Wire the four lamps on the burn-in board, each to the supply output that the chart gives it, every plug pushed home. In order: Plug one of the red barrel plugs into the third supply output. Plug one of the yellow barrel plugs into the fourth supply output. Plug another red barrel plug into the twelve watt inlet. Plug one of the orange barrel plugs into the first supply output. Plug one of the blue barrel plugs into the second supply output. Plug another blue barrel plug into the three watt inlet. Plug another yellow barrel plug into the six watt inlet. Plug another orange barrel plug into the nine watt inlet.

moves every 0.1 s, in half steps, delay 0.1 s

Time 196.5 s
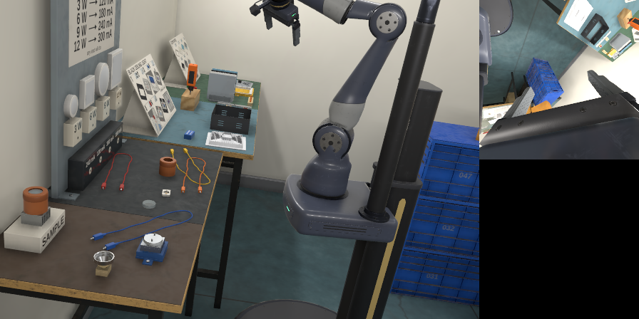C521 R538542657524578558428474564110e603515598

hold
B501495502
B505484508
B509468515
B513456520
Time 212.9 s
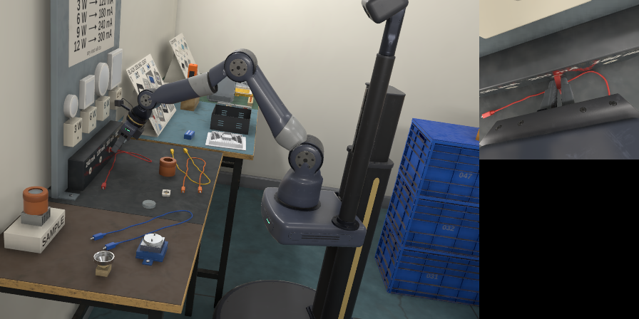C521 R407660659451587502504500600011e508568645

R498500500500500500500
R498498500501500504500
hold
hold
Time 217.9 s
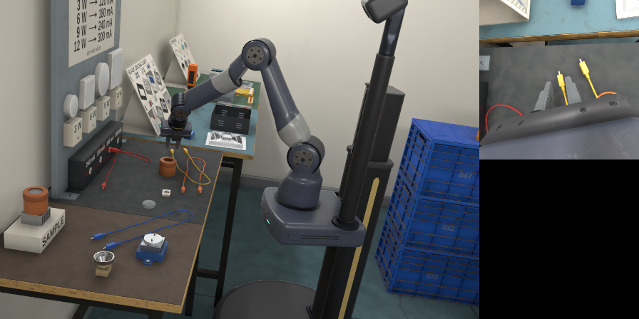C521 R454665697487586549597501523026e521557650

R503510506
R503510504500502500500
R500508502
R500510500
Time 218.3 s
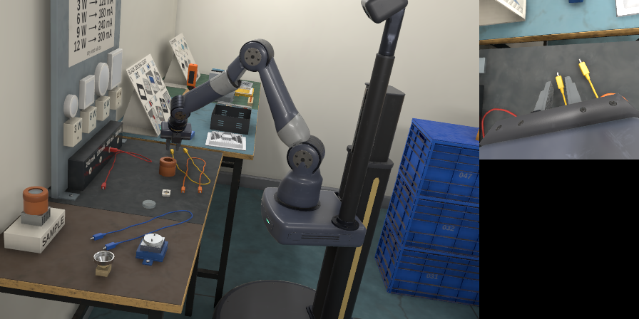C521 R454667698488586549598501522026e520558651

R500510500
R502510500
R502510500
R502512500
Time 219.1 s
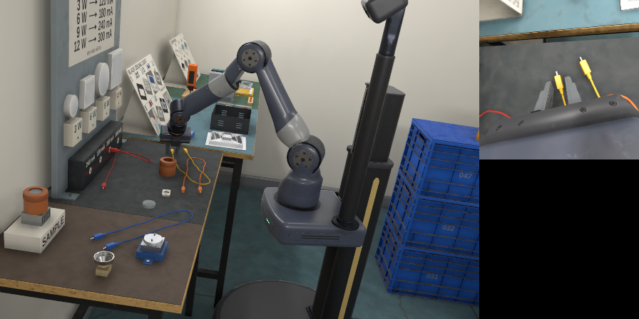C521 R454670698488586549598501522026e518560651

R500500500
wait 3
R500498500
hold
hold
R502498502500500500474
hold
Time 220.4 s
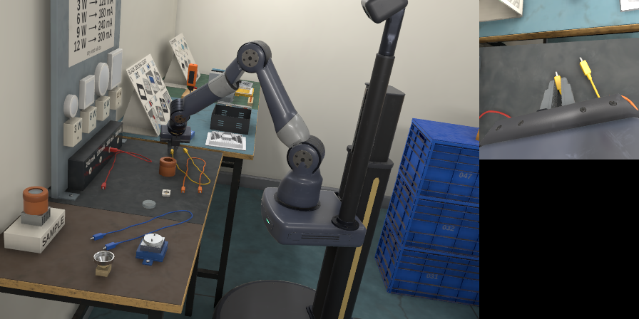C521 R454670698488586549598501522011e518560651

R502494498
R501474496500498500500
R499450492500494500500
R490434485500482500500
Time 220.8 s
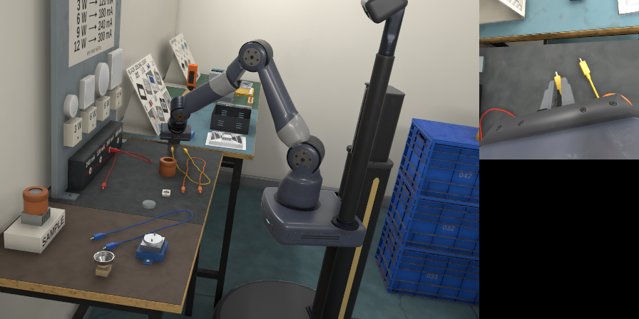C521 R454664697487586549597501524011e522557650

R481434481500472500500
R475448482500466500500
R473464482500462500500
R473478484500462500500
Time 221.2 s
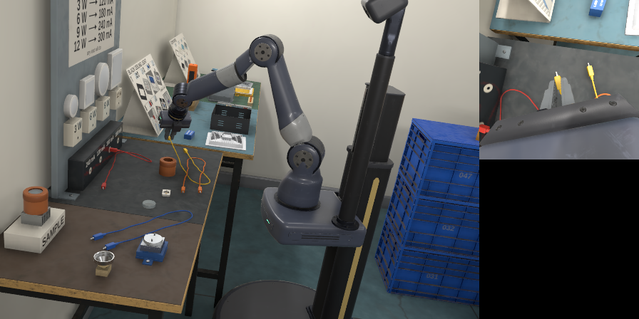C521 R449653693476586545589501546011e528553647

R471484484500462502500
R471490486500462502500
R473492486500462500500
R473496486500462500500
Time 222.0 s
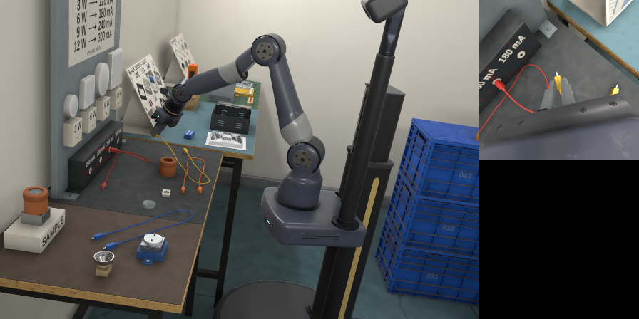C521 R436651686456586525550500587011e528553649

R467502485500462502500
R463506486500462502500
R459510484500462500500
R447520484502462500500
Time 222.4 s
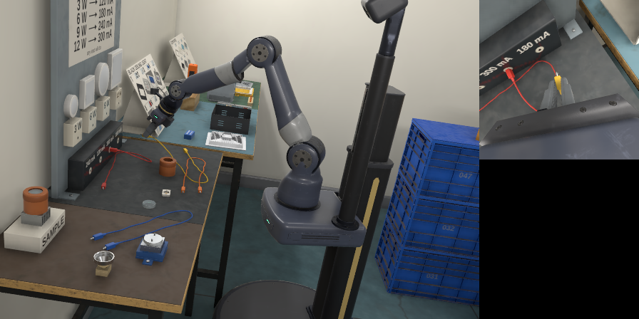C521 R428653683450586512524501597011e524556652

R437526488502464500500
R440530491500474500500
R451526498500488502500
R471516499500496502500
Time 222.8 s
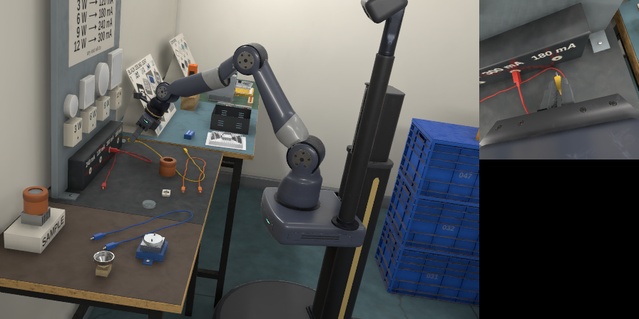C521 R416659681449586503505500600011e514564655

hold
hold
hold
hold
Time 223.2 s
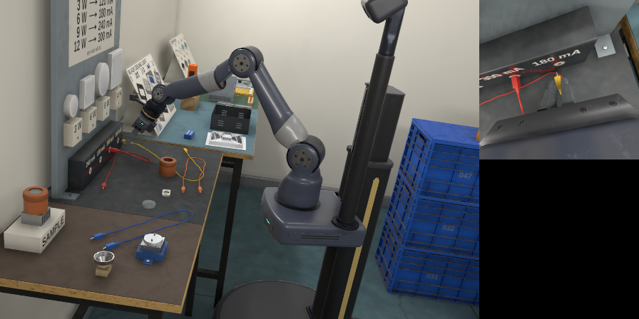C521 R414659681448586503505500600011e513565655

R500498502
R499498504
R495500507
R495500509
R495500509
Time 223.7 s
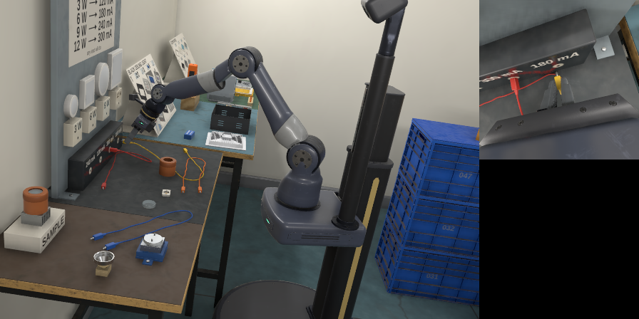C521 R413660682449586503505500600011e512566656

R493500509
R493500507
R492498503
R490496502
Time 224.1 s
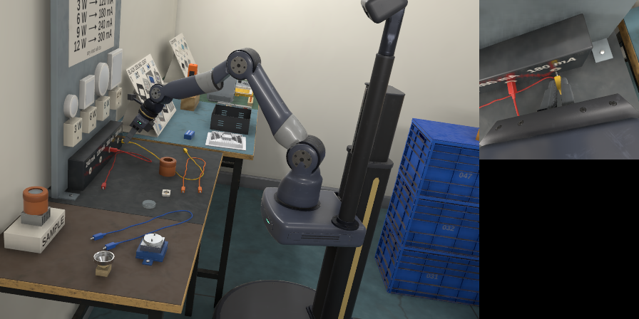C521 R411660684449586503505500600011e511568657

R490498500
R490500500
R488498500
R486498500
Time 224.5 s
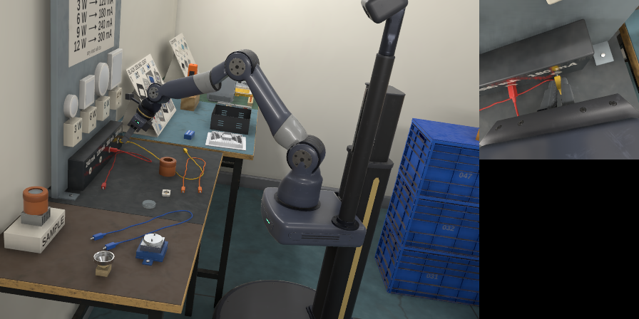C521 R410660684449586502505500600011e509569657

R482498501
R480498501
R478498502
R480498501
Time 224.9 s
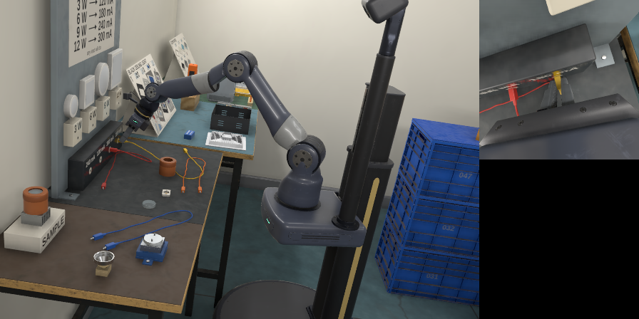C521 R408660684450587502505500600011e508570657

R476498502
R498500500500500502500
R498500500501500504500
hold
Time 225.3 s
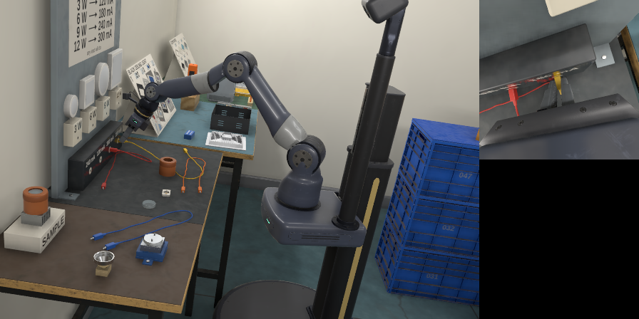C521 R408660684450587502505500600011e508571657

R498498500
hold
hold
R502498500500500500500
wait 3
R502498500500500500510
R502498500500500500507
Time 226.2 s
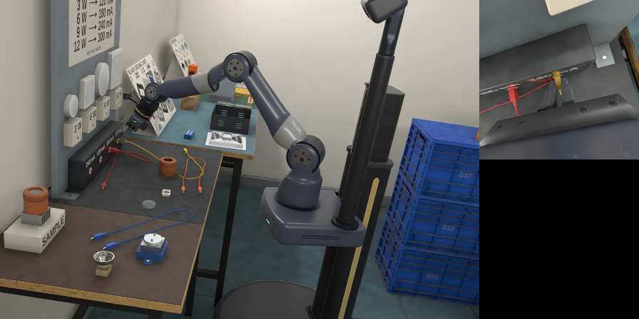C521 R408660684450587502505500600014e509570657

hold
hold
R502498500500500500508
R514484498501498504500
R527466494501496504525
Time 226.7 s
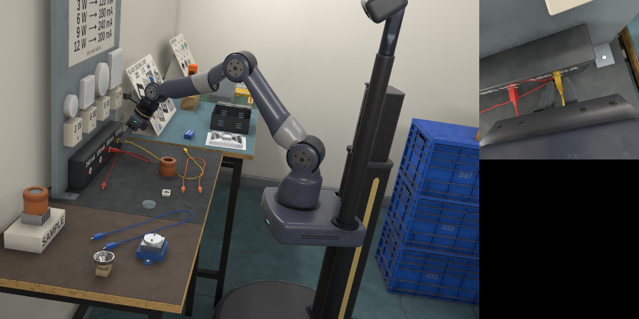C521 R409659683449586502504500600026e510569657

R541452477500488502500
R546454456500478500500
R537464439500470500500
R519482432500466500500
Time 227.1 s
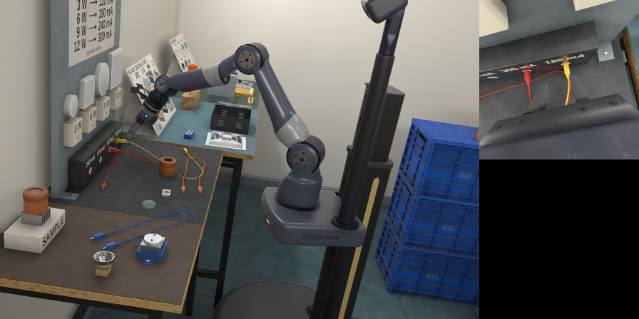C521 R417650675449586495490500600043e518560653

R507494428500464500500
R503498431500464500500
R503502431500464500500
R503502431500464500500
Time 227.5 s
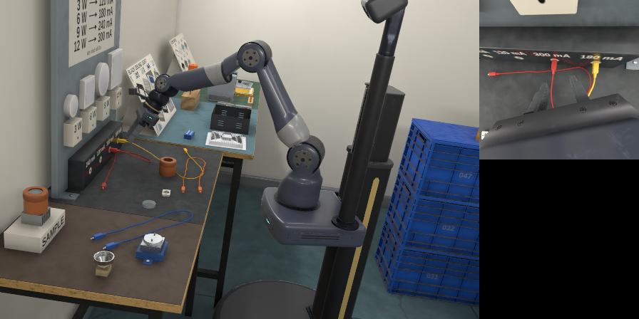C521 R418650660452586482464499593043e519559650

R503500433500466500500
R503500433500466500500
R503500433500464500500
R503500431498464500500
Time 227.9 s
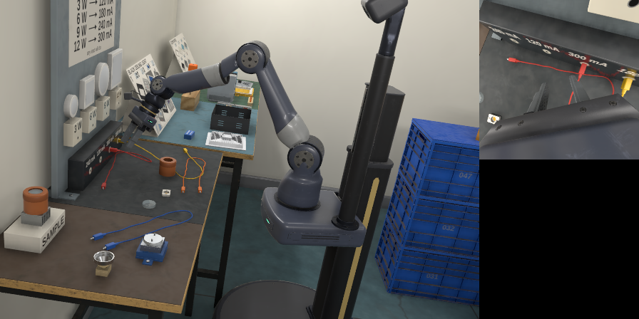C521 R419650645458586470441499581043e517560647

R505500432500464502500
R506500434500466502500
R506500434500466500500
R504502435500464500500
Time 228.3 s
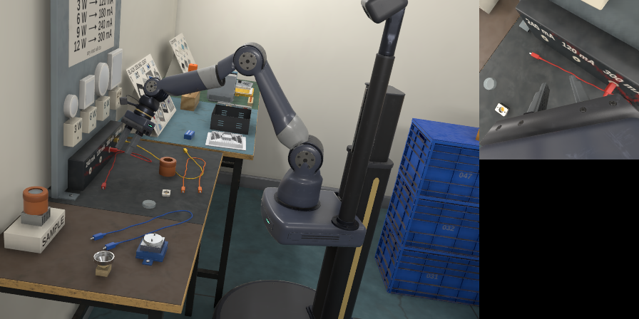C521 R420650631467586461422498562043e514562643

R503504433500464500500
R501510431498464500500
R495526430498466500500
R488540435500468500500
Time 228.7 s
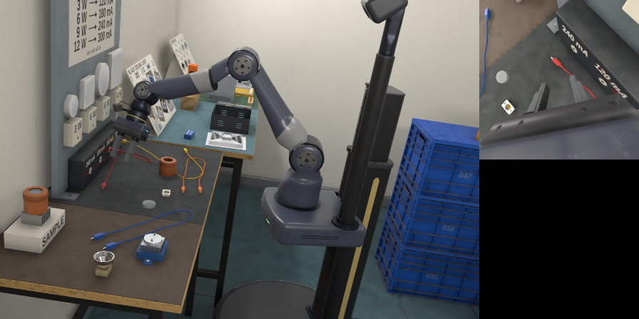C521 R420654616478585453408498539043e508566638

R482546450500478500500
R481546471500488500500
R490528487
R497510496
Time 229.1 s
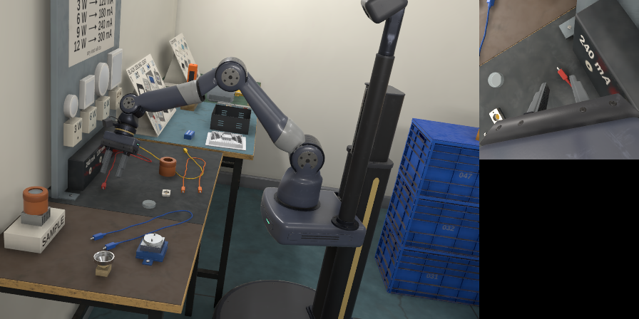C521 R416663608484586451404499529043e501574636

hold
hold
R501508496
R500516490500500498500
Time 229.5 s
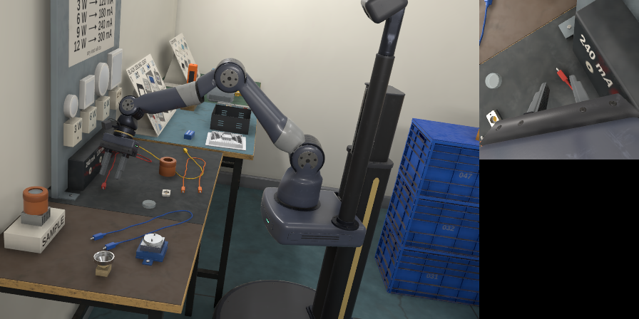C521 R416664608484586451404498529043e501575635

R500522486
R498518488500500498500
R498516490
R499514492
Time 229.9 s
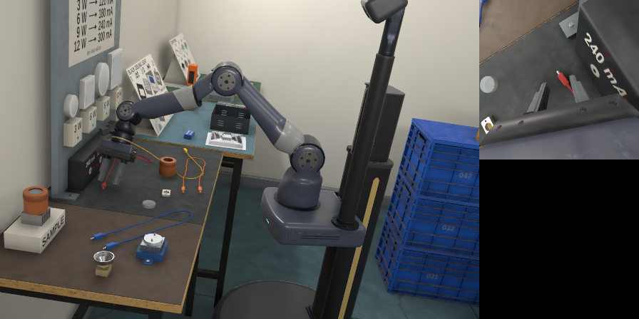C521 R415668605485586451404500529043e499577634

hold
R502502498
R502498500
R502498500498500500460
R502498502500500500460
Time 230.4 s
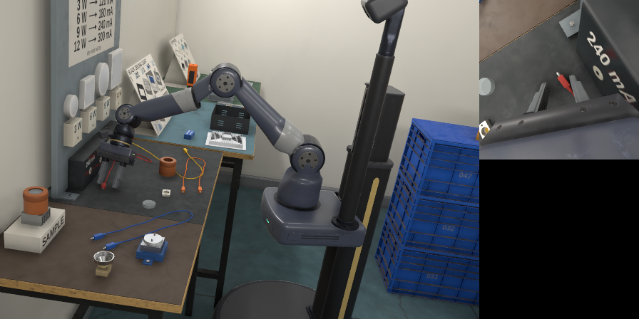C521 R415669604485586451404500529043e498578634

R502498502500500500460
R502498500500500500467
hold
hold
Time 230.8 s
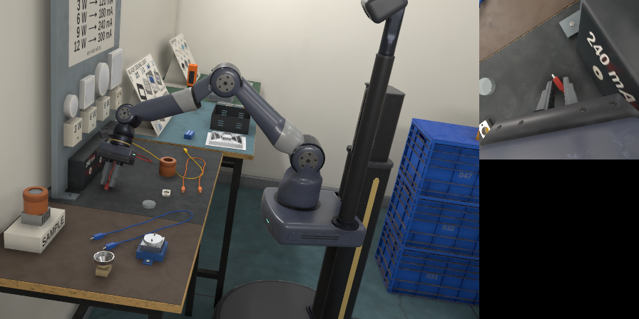C521 R415669604485586451404500529012e498578634

hold
hold
R504486501
R511464506
R519440519500504500500
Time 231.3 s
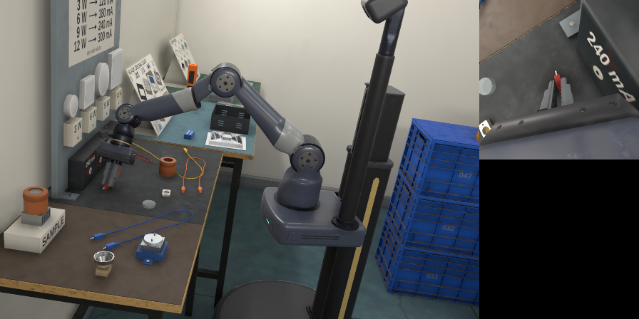C521 R416667604485586451404500529011e500576634

R524420535500510500500
R525418553500520500500
R520426572500528500500
R513444581500534500500
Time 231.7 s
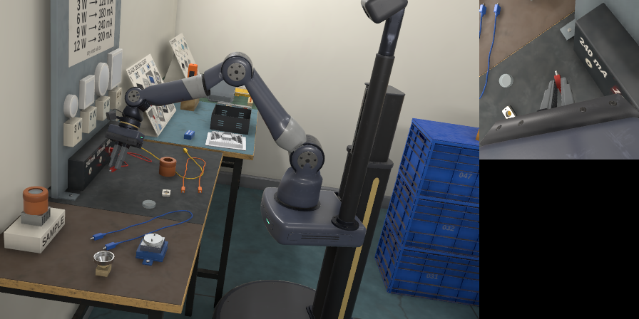C521 R420653611481586452407500537011e507567637

R505460584500536500500
R503470583500536500500
R502472587500538500500
R504474586500538500500
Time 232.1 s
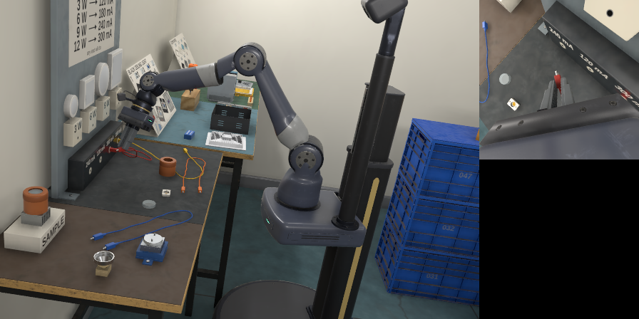C521 R421643631468586459422500562011e517559644

R503476585500536500500
R503474585502536500500
R503474585502536500500
R503474585500536500500
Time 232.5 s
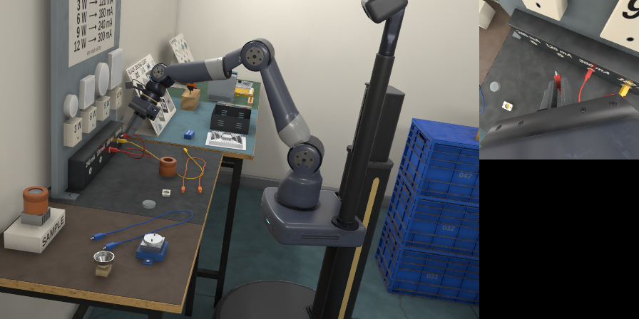C521 R421638650458586470442500581011e522556648

R504472588500538500500
R505474584500536500500
R505474584502536500500
R503474585502536500500
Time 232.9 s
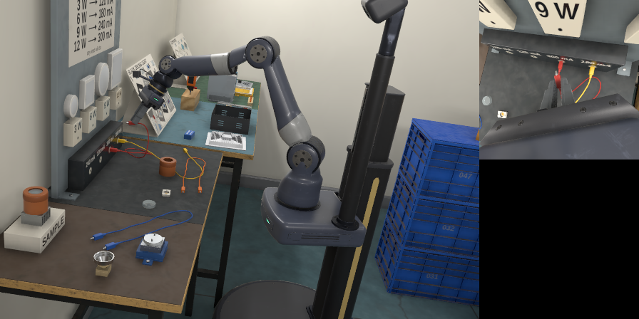C521 R422633668452586482466501594011e526555652

R502474587500538500500
R492478586500538502500
R473482585502536502500
R456492566502528500500
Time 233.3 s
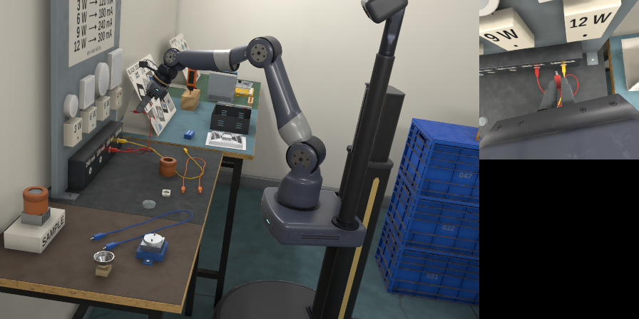C521 R420628687448586496494500600011e524557656

R446500541500516500500
R456504517500506500500
hold
R498498498
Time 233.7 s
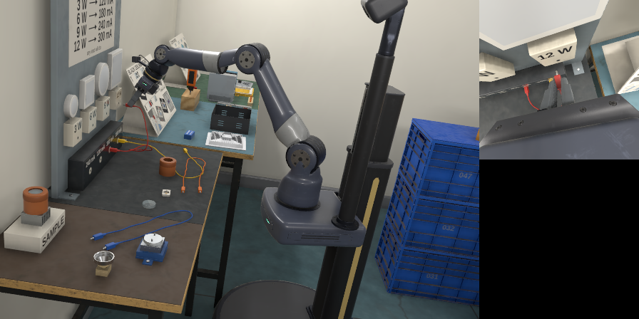C521 R410628695449586502504500600011e516564660

hold
hold
hold
R500498500
R499498504
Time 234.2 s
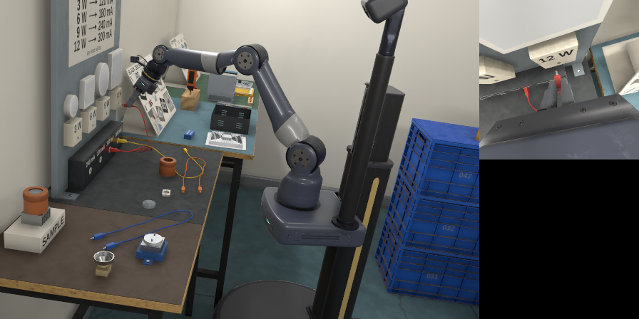C521 R410628695449586502504500600011e516564659

R495498507
R493498509
R493500507
R495500507
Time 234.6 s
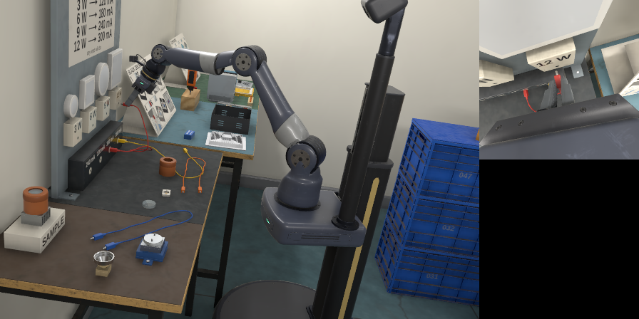C521 R409628697449586502504500600011e515566661

R495498507
R492498503
R490498502
R490498500
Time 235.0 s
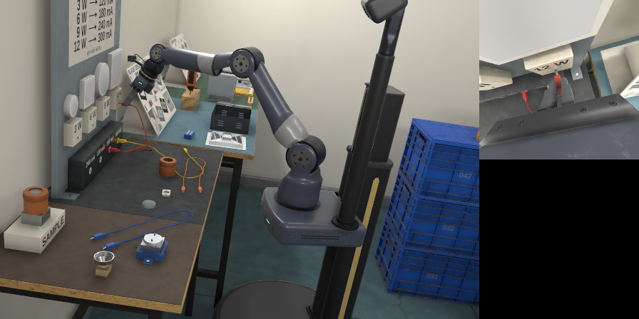C521 R407628698449586502504500600011e513567661

R488500500
R486500500
R484500501
R482500501
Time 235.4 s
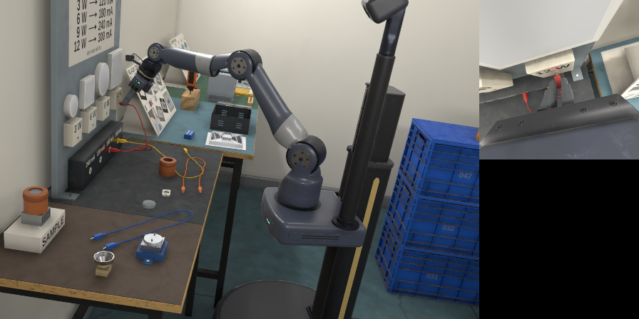C521 R406628698450587502504500600011e511569662

R480500501
R482500501
R476500502
R498500500500500500500
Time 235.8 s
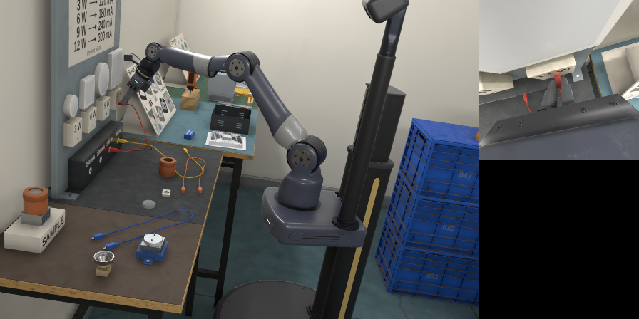C521 R404628698451587501504501600011e509572663

R498500500501500506500
hold
hold
hold
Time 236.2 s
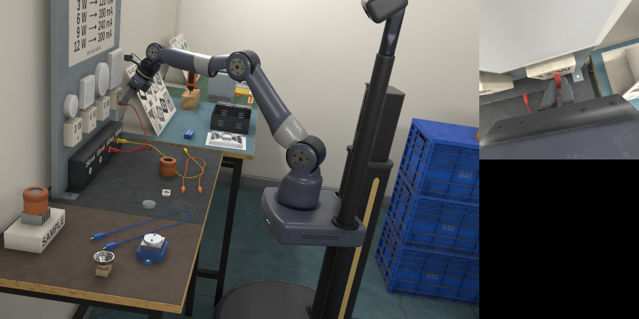C521 R404628698450587502504501600011e511570662

hold
R500498500500500500500
hold
hold
hold
R502498500
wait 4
R502498500500500500510
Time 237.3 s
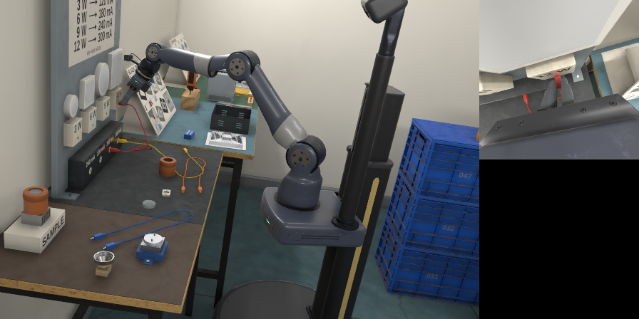C521 R404628698450587502504501600011e511570662

R502498500500500500507
hold
hold
R508488499500500502508
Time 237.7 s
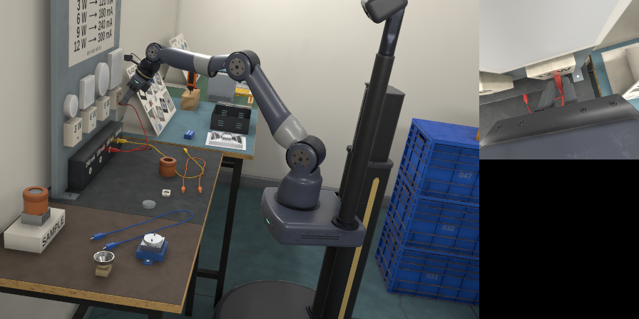C521 R404628698450587502504501600018e511570662

R520468497501500504500
R538454484501492504500
R557456463500478502500
R562472447502470500500
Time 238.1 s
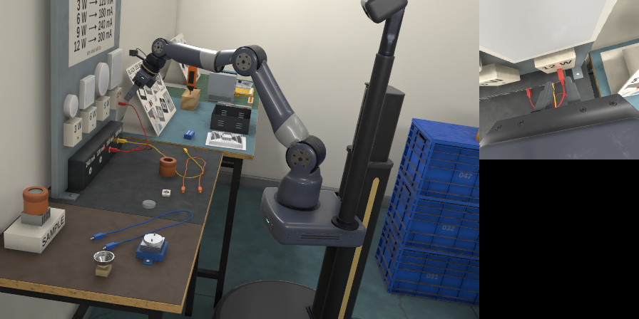C521 R410621695448586500500500600026e516565660

R557492440502466498500
R551508437500462498500
R549514437500460500500
R549514439500462500500
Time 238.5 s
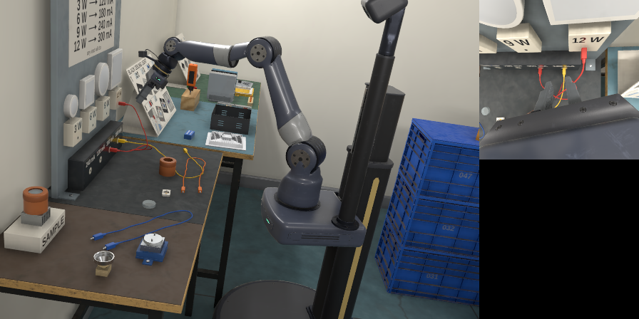C521 R423621681451586485470499595026e528554655

R549516439500462498500
R549522437500462498500
R549524439500462498500
R549524441500462500500
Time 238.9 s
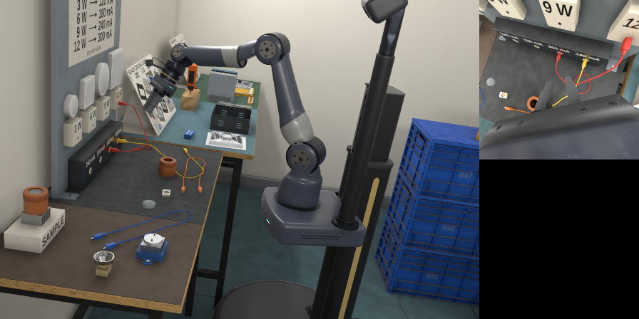C521 R434625668457586472444499583026e533551651

R549528441500462500500
R549530441500462500500
R547530442500462498500
R549530441500462498500
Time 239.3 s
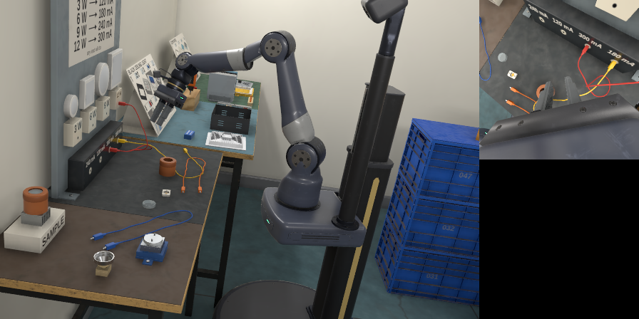C521 R444632655467586462423499564026e536549648

R548532444500464500500
R548534444500462500500
R548532446500462500500
R548532444500462498500
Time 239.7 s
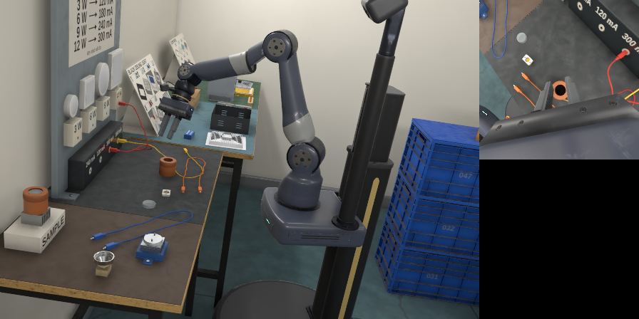C521 R453638644477586455410499543026e537548646

R550534443500462498500
R548536446500464500500
R548538446500464500500
R547550442500464500500
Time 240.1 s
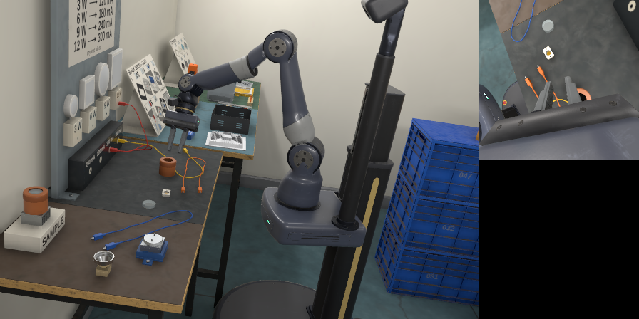C521 R465647631492586450401499513026e537548643

R545566442500464500500
R535570454500472500500
R521566468500484500500
R509546482500494500500
